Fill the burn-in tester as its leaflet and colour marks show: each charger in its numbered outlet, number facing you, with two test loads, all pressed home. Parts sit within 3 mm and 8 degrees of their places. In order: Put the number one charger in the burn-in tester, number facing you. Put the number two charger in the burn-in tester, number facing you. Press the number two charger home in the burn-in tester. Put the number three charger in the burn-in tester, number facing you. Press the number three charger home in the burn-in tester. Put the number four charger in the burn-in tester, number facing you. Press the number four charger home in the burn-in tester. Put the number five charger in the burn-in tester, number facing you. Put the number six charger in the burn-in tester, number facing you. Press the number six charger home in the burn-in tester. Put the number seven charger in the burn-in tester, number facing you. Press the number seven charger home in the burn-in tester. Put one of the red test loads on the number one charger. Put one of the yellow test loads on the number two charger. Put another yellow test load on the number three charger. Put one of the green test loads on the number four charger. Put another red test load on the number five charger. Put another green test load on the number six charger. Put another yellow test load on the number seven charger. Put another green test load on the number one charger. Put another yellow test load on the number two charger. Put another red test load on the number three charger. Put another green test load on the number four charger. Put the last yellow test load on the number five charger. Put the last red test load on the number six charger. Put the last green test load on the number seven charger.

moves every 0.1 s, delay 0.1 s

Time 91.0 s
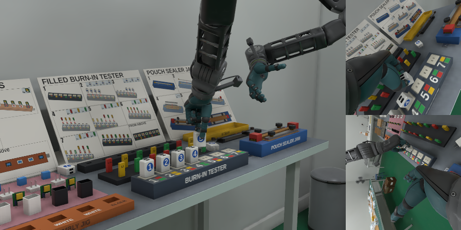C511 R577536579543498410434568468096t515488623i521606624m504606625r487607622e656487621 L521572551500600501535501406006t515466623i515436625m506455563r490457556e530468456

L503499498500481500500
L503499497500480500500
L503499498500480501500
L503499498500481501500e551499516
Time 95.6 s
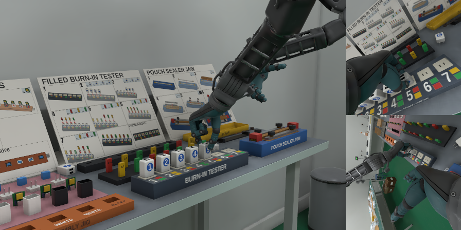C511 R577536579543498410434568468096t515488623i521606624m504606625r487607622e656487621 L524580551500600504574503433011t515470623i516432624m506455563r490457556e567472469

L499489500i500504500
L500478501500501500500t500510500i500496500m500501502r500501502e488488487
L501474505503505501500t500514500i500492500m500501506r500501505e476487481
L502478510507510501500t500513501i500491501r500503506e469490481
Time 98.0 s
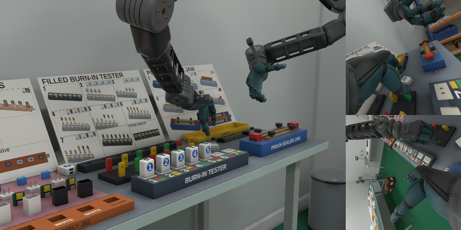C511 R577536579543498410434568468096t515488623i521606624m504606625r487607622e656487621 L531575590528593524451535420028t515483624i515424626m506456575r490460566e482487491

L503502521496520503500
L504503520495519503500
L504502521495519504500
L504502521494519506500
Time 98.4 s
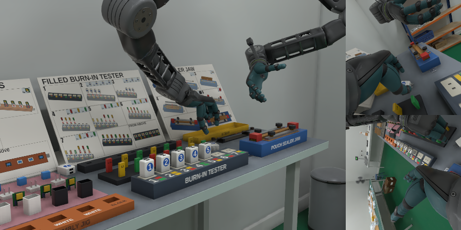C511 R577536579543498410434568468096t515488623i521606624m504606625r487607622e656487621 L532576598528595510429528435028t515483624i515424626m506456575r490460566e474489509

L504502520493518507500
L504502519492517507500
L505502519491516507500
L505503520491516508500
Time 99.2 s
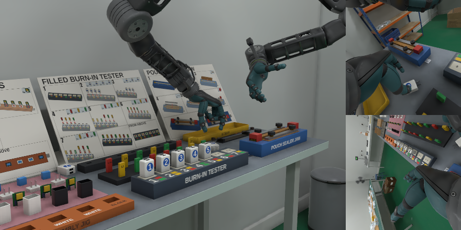C511 R577536579543498410434568468096t515488623i521606624m504606625r487607622e656487621 L535582611508598481405501467028t515483624i515424626m506456575r490460566e475492546

L500514499
L500506499
hold
hold
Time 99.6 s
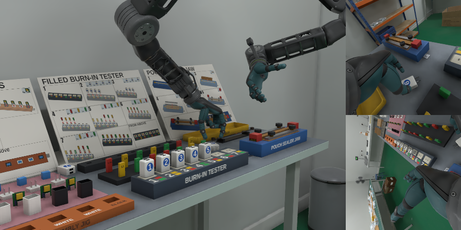C511 R577536579543498410434568468096t515488623i521606624m504606625r487607622e656487621 L535587611507598480405500468028t515483624i515424626m506456575r490460566e477493547

L498505499
L496511498
L497513499
L500512500t500496500i500504500
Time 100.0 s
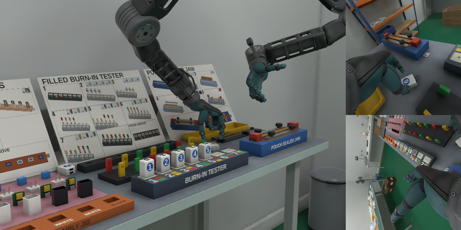C511 R577536579543498410434568468096t515488623i521606624m504606625r487607622e656487621 L534590610507598480405500468028t515483624i515424626m506456575r490460566e478495547

L500512501t500488498i501511498m500500499r500500499
L500511500t500496500i500503500m500501500r500500501
L500507500t500486497i501513497m500500498r500500499
Lt499503501i499497501m500500501r500500501
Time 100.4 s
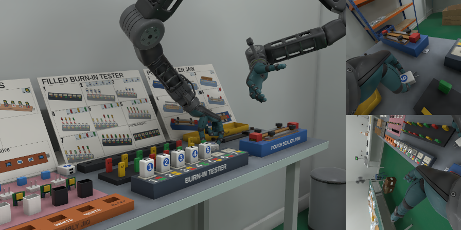C511 R577536579543498410434568468096t515488623i521606624m504606625r487607622e656487621 L534595610507598480405500468017t515476624i516430625m506457574r490460566e481496548

L500500500i499496501
Lt500496500i500504500m500500501
Lt502475493i503525492m500500497r500500498
Lt505459483i507541482r500500497
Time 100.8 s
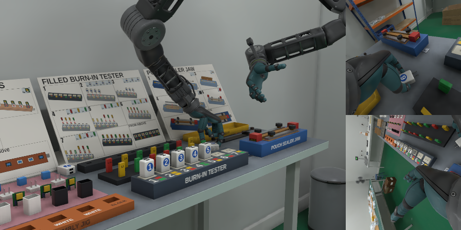C511 R577536579543498410434568468096t515488623i521606624m504606625r487607622e656487621 L534595610507598481405500468016t515475624i515432625m507456574r490460566e481496548

Lt506456479i508542478m500500497
Lt505456479i508542478m500500497r500500497
Lm500500497r500500497
Li508543477m500500497
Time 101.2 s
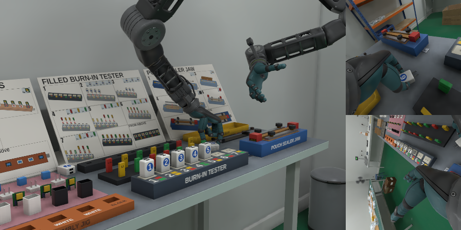C511 R577536579543498410434568468096t515488623i521606624m504606625r487607622e656487621 L534595610507598481405500468013t515473624i515432625m507456570r490460562e481496548

Li508543477m500500497r500500497
hold
L500498500m500500497r500499497
L500489500
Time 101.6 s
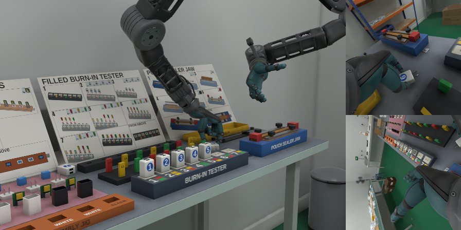C511 R577536579543498410434568468096t515488623i521606624m504606625r487607622e656487621 L534595610507598481405500468013t515473624i515432625m507456566r490460559e481496548

L500477500m500500497r500499498
L499463498501500500500
L500456495504500499500
L499467489510499498500m500499499r500499499
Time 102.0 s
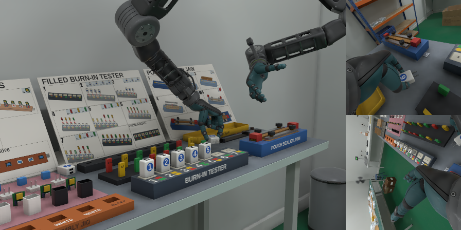C511 R577536579543498410434568468096t515488623i521606624m504606625r487607622e656487621 L534583610506598482405500468013t515473624i515432625m507456564r490459557e473491543

L500484483516498497500
L500495479519497498500
L500498478519496498500
L500498478519494499500
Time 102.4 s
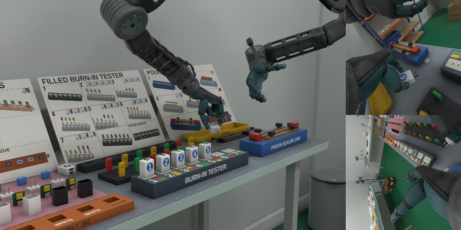C511 R577536579543498410434568468096t515488623i521606624m504606625r487607622e656487621 L534577604509599505406510467014t515473624i515432625m507455563r490458556e470488525

L500499477518493500500
L501499477518492501500
L501500478517491502500
L501500478517490503500
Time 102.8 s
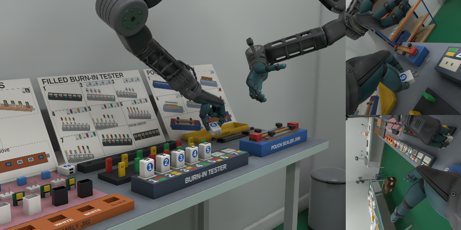C511 R577536579543498410434568468096t515488623i521606624m504606625r487607622e656487621 L534576595505594534411520460014t515473624i515432625m507455563r490458556e473486505

L502499478516490504500
L502500479514490505500e494487489
L502499482512491505500
L499500484511491506500
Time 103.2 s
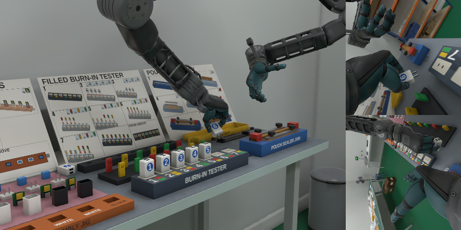C511 R577536579543498410434568468096t515488623i521606624m504606625r487607622e656487621 L534576588495586551415523453014t515473624i515432625m507455563r490458556e472482498

L503500479512491507500
L504500477512490510500
L502499478512489512500
L502500478512490513500
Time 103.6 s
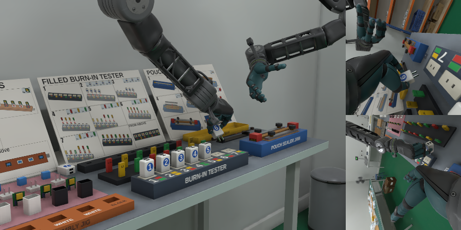C511 R577536579543498410434568468096t515488623i521606624m504606625r487607622e656487621 L534575579475573564420521444014t515473624i515432625m507455563r490458556e479482489

L503500479512491513500
L503500480511491514500
L502500480510491515500
L502501480509492516500
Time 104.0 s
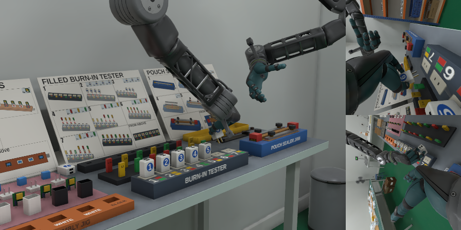C511 R577536579543498410434568468096t515488623i521606624m504606625r487607622e656487621 L534574571456557569423515438014t515473624i515432625m507455563r490458556e486485484

L502501481509493516500
L503501482509493517500
L502501483509494517500
L502503484508495516500
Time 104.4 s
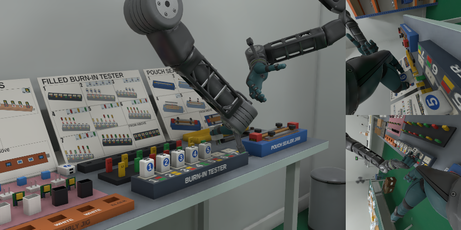C511 R577536579543498410434568468096t515488623i521606624m504606625r487607622e656487621 L535574563438535570427506432014t515473624i515432625m507455563r490458556e494490483

L500508488506496513500
L501511493503497508500
L501507497
L500503499500499501500
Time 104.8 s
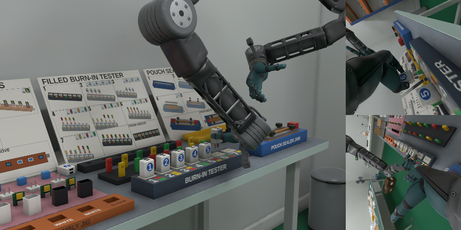C511 R577536579543498410434568468096t515488623i521606624m504606625r487607622e656487621 L535576559430520568430500428014t515473624i515432625m507455563r490458556e500495485

hold
hold
L500502500
L500505499499500499500
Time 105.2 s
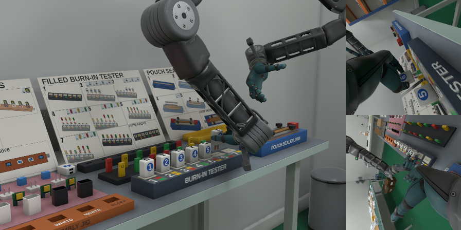C511 R577536579543498410434568468096t515488623i521606624m504606625r487607622e656487621 L535577559429520568431500428014t515473624i515432625m507455563r490458556e500495485

L500507499
L501507499499501498500
L500506500
L500504500
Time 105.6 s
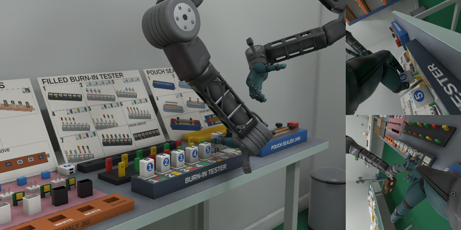C511 R577536579543498410434568468096t515488623i521606624m504606625r487607622e656487621 L535579559430522568430500429014t515473624i515432625m507455563r490458556e500496486

L500503500
L501503500
L500502500
hold
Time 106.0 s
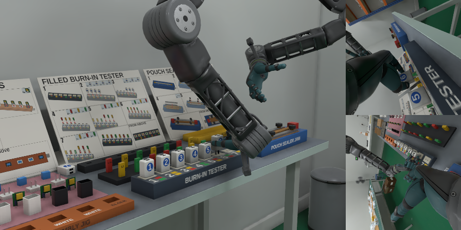C511 R577536579543498410434568468096t515488623i521606624m504606625r487607622e656487621 L535581559430522568430500429014t514473624i515432625m507455563r490458556e501496487

hold
L500503500
L500506499501500499500
L501508499
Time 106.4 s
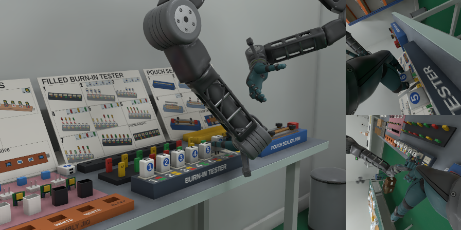C511 R577536579543498410434568468096t515488623i521606624m504606625r487607622e656487621 L535582559431522569430501429014t513472624i515432625m507455563r490458556e501497487

L500509499
L500508500t509458479r500499500
L500508500
L499508500
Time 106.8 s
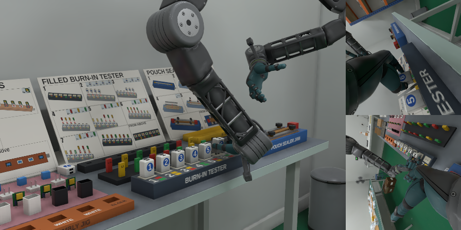C511 R577536579543498410434568468096t515488623i521606624m504606625r487607622e656487621 L536584558431521569430503429013t510472623i514431625m507455563r490457556e503499489

L497509500t510458479
L497508498
L497507497
L499507498
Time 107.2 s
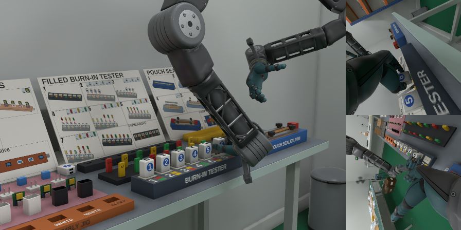C511 R577536579543498410434568468096t515488623i521606624m504606625r487607622e656487621 L535584558431521569430503429012t507470622i514430625m507455563r490457556e503499489

L500506498
L500506499
L499505500
L499501501
L498497503
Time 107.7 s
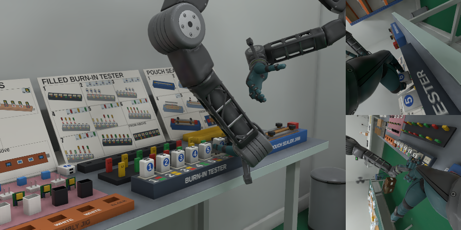C511 R577536579543498410434568468096t515488623i521606624m504606625r487607622e656487621 L535585558431521569430503429012t507470622i514429625m507455563r490457556e503499489

hold
L499499502
hold
Lt509460480
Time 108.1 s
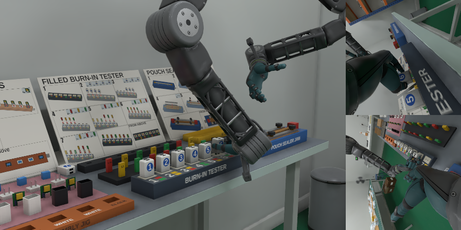C511 R577536579543498410434568468096t515488623i521606624m504606625r487607622e656487621 L535584558431522569430502429013t510471623i515430625m507455563r490457556e502498488

hold
L499500501
Lt506468487i506535486
Lt502489497i502513497
L500500501t500501500i500499500
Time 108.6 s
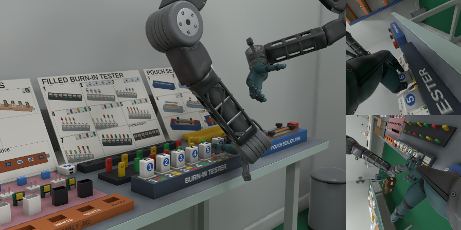C511 R577536579543498410434568468096t515488623i521606624m504606625r487607622e656487621 L535584558431522569430502429014t510472623i515430625m507455563r490457556e502498488

Lt500503500i501496500
R500500500 L501500501t500503500i500496500
Li500497500
L501499500i500499500
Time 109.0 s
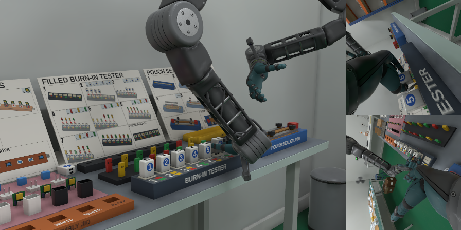C511 R577536579543498410434568468096t515488623i521606624m504606625r487607622e656487621 L535584559431522569430502429020t510476623i515426625m507455563r490457556e502498488

L500491500i500503500
L500483500t500500499
L500479500
L501481499e491491494
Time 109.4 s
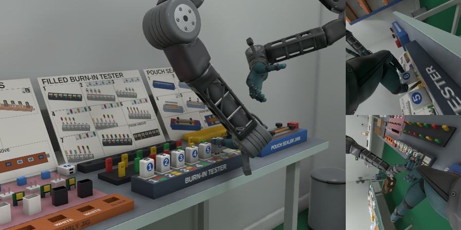C511 R577536579543498410434568468096t515488623i521606624m504606625r487607622e656487621 L535577559431522568430502429019t510476623i515429625m507455563r490457556e500495485

L501488499t501502500m500500501r500501501
Lt502503501i500499500m500501505r500502504
Lt504503501m500500506r500503506
Lt504497502i500505501m499501510r500502509
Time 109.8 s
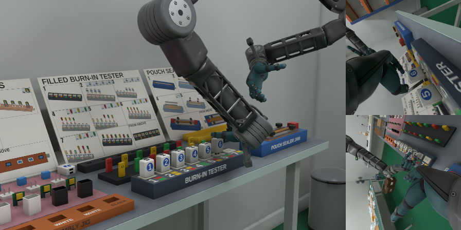C511 R577536579543498410434568468096t515488623i521606624m504606625r487607622e656487621 L535575559431522569430502429021t513479623i515428625m507456568r490459561e498493485

Lt503490501i500510500
Lt502489501i501511500
Lt501489500i501509500
Lt500496500i500505500
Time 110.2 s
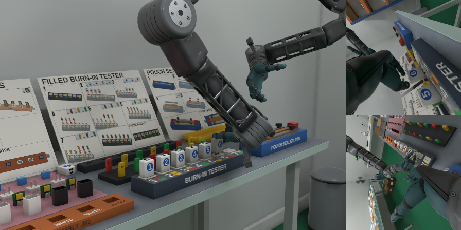C511 R577536579543498410434568468096t515488623i521606624m504606625r487607622e656487621 L535575559431522569430502429003t515467624i516440626m506457574r490460566e498493485

Lt500496500i500504500
Lt500497499i500505499
Lt502485495i503516494m500500498r500500498
L500501500t500495498i501506498m501500500r500500499
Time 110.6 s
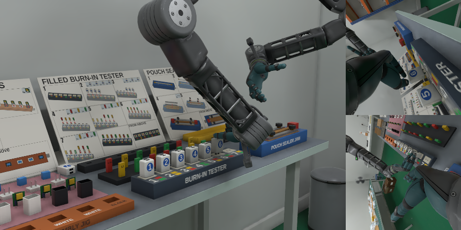C511 R577536579543498410434568468096t515488623i521606624m504606625r487607622e656487621 L535575559431522569430502429000t516460623i517449623m506457573r490460565e498494485

L499505500t501487495i502512495m500500498r500500498
L499509499t499504501i499495501m500500501r500500501
L499510499t500502501i500498501m500500499r500500499
L498511498t501494498i501506498m500500498r500499498
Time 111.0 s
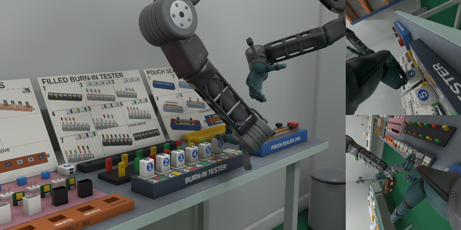C511 R577536579543498410434568468096t515488623i521606624m504606625r487607622e656487621 L535577558431521569430503429000t514461623i517447624m506457573r490460565e499495486

L498512499t503484494i503515494m500500497r500500497
L498510500t503482492i503518491m500500497r500500497
L499508499t503485494i503515493m500500497r500500497
Lt500505502i498493502m500500504r500500504
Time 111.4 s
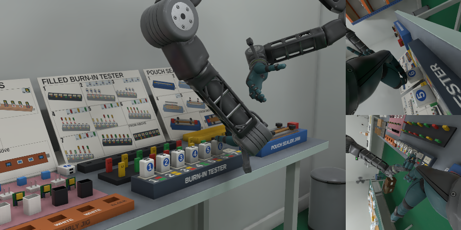C511 R577536579543498410434568468096t515488623i521606624m504606625r487607622e656487621 L535577558431521569430503429000t514458622i518449623m506457570r490459561e500495486

L499505500t501505502i498492502m500500502
L499501502i498491503m500499503
L499498504i498492502m500500502
L499496504t501502501i498491503m500500502
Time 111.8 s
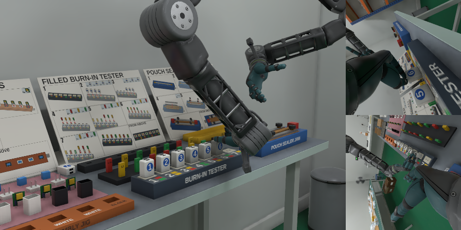C511 R577536579543498410434568468096t515488623i521606624m504606625r487607622e656487621 L535577558431522569430502429000t514462624i516445625m506456573r490460566e499495485

L499496503t501502501
Lt501501500i500501500
Li500504499
Li501504499
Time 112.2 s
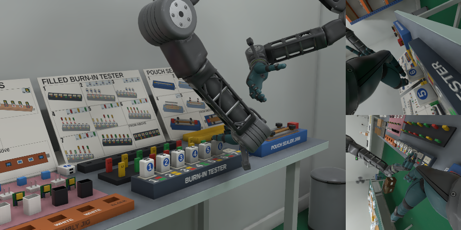C511 R577536579543498410434568468096t515488623i521606624m504606625r487607622e656487621 L534576559431522569430502429000t515464624i516441626m506456574r490460566e499494485

L500498500
L499490500500499499500
L496483500500497497500t499506500i499494499
L487487500499492494500t500518500i499482499
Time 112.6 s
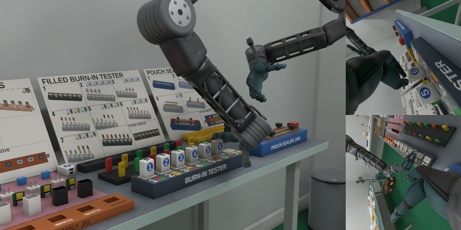C511 R577536579543498410434568468096t515488623i521606624m504606625r487607622e656487621 L533572559429524566432503427003t515466624i516440625m506456574r490460566e497492483

L480495500498487491500t500518501i499482500
L477500500498484489500t500513500
L476501499498484489500
L475501499499484489500
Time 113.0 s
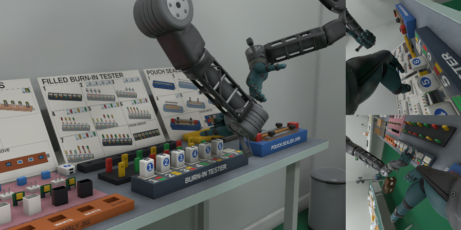C511 R577536579543498410434568468096t515488623i521606624m504606625r487607622e656487621 L523572558421537549451510413026t515482624i515424626m506456574r490460566e496489480

L474500499500484489500
L475500499501483489500
L475500499501483490500
L474501500501483490500
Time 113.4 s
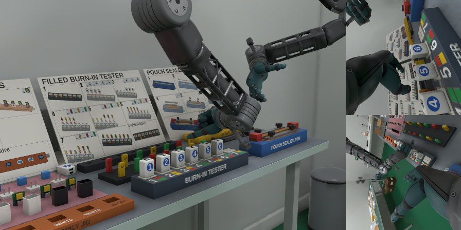C511 R577536579543498410434568468096t515488623i521606624m504606625r487607622e656487621 L514573556419548532472517405027t515482624i515424626m506456574r490460566e496487479

L474501500502484490500
L473501499503484490500
L473501498504483491500
L473501499504483491500
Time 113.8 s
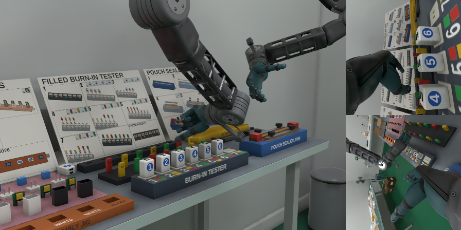C511 R577536579543498410434568468096t515488623i521606624m504606625r487607622e656487621 L502573555421559515498523403027t515482624i515424626m506456574r490460566e495485478

L474501500504483491500e495498502
L473501499505483492500
L473501499506483492500
L474501498506483492500
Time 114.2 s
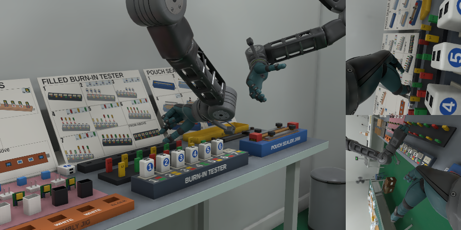C511 R577536579543498410434568468096t515488623i521606624m504606625r487607622e656487621 L492574554427568501525528407027t515482624i515424626m506456574r490460566e493485478

L474500499507483493500
L474500499507483494500
L474501499507483494500
L475501498508483494500
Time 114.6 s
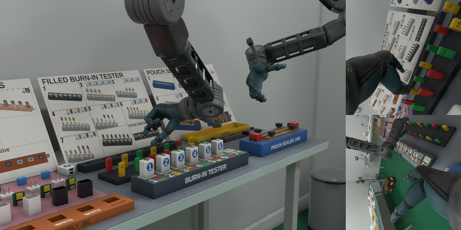C511 R577536579543498410434568468096t515488623i521606624m504606625r487607622e656487621 L481575553435575492549534420027t515482624i515424626m506456574r490460566e492484479

L475501498508484494500
L476501498508484494500
L475501498509483495500
L476501498509483495500e496501504
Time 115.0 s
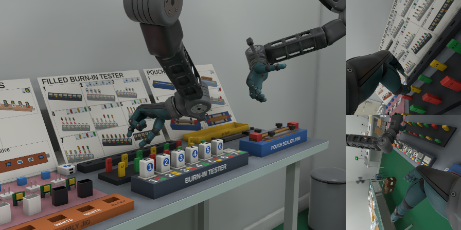C511 R577536579543498410434568468096t515488623i521606624m504606625r487607622e656487621 L471575552444582487569538439027t515482624i515424626m506456574r490460566e491484479

L477501498509484495500e495500504
L477500498510484496500
L478501497510483496500
L479502498510484496500
